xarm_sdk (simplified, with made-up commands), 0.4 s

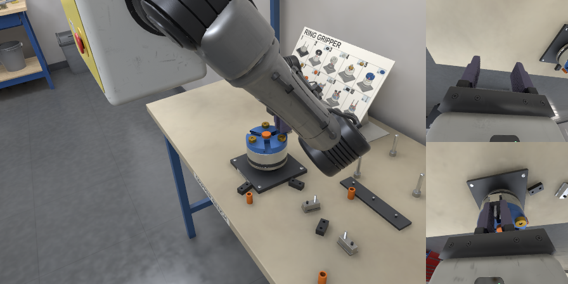R 381 26 132, 1 -1 -100, -2 -100 1, 15. L 350 358 229, 0 0 -100, -6 -100 0, 60. Base. Camera -140 -662 698, 32 75 -58, 88 -46 -11
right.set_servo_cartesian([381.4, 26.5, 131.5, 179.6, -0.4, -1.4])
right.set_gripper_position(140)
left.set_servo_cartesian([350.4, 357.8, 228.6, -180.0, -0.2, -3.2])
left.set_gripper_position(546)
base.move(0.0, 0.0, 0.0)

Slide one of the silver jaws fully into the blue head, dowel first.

right.set_servo_cartesian([371.7, 26.6, 132.3, 179.6, -0.4, -1.4])
right.set_gripper_position(4)
base.move(0.0, -0.1, 0.0)
